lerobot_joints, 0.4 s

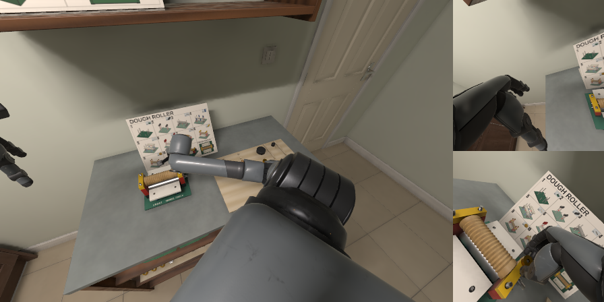R joints 9 41 -25 109 12 -72 52, 571 -285 131, 1 0 -100, 97 -26 0, 24, tips 16 27 123, 25 68 124, 6 67 124, -14 43 57. L joints 92 57 -67 92 -107 79 -124, 604 58 431, 0 0 -100, -100 0 0, 96, tips 17 13 122, 29 -106 123, 6 -107 125, -18 -107 121. Torso joints 756. Base. Head -53 47. Camera 98 -64 711, 41 -54 -73, -80 -61 0
{"right_j1.pos": 9.2, "right_j2.pos": 40.7, "right_j3.pos": -24.9, "right_j4.pos": 108.6, "right_j5.pos": 12.4, "right_j6.pos": -72.0, "right_j7.pos": 51.9, "right_grip.pos": 25, "right_thumb_x.pos": 15.8, "right_thumb_y.pos": 27.3, "right_thumb_z.pos": 123.4, "right_index_x.pos": 25.5, "right_index_y.pos": 68.3, "right_index_z.pos": 124.3, "right_middle_x.pos": 5.6, "right_middle_y.pos": 66.5, "right_middle_z.pos": 123.7, "right_ring_x.pos": -13.5, "right_ring_y.pos": 42.5, "right_ring_z.pos": 56.8, "left_j1.pos": 92.0, "left_j2.pos": 57.5, "left_j3.pos": -66.9, "left_j4.pos": 92.0, "left_j5.pos": -107.3, "left_j6.pos": 79.0, "left_j7.pos": -124.1, "left_grip.pos": 100, "left_thumb_x.pos": 16.9, "left_thumb_y.pos": 12.6, "left_thumb_z.pos": 122.0, "left_index_x.pos": 29.1, "left_index_y.pos": -106.0, "left_index_z.pos": 123.5, "left_middle_x.pos": 5.6, "left_middle_y.pos": -106.9, "left_middle_z.pos": 124.6, "left_ring_x.pos": -18.0, "left_ring_y.pos": -107.0, "left_ring_z.pos": 121.0, "t1.pos": 756.1, "forward.pos": 0.0, "left.pos": 0.0, "turn_left.pos": 0.0, "pan.pos": -52.7, "tilt.pos": 47.0}

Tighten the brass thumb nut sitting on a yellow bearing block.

{"right_j1.pos": 13.9, "right_j2.pos": 57.8, "right_j3.pos": -25.7, "right_j4.pos": 105.3, "right_j5.pos": 60.4, "right_j6.pos": -52.2, "right_j7.pos": -4.8, "right_grip.pos": 28, "right_thumb_x.pos": 15.7, "right_thumb_y.pos": 24.7, "right_thumb_z.pos": 123.4, "right_index_x.pos": 25.3, "right_index_y.pos": 69.0, "right_index_z.pos": 124.3, "right_middle_x.pos": 5.6, "right_middle_y.pos": 67.8, "right_middle_z.pos": 123.7, "right_ring_x.pos": -13.5, "right_ring_y.pos": 41.5, "right_ring_z.pos": 61.7, "left_j1.pos": 92.0, "left_j2.pos": 57.5, "left_j3.pos": -66.9, "left_j4.pos": 91.9, "left_j5.pos": -107.3, "left_j6.pos": 79.0, "left_j7.pos": -124.2, "left_grip.pos": 100, "left_thumb_x.pos": 16.8, "left_thumb_y.pos": 12.6, "left_thumb_z.pos": 122.0, "left_index_x.pos": 29.1, "left_index_y.pos": -106.0, "left_index_z.pos": 123.5, "left_middle_x.pos": 5.6, "left_middle_y.pos": -106.9, "left_middle_z.pos": 124.6, "left_ring_x.pos": -18.0, "left_ring_y.pos": -107.0, "left_ring_z.pos": 121.0, "t1.pos": 756.0, "forward.pos": -0.1, "left.pos": 0.0, "turn_left.pos": 0.0, "pan.pos": -52.7, "tilt.pos": 47.0}
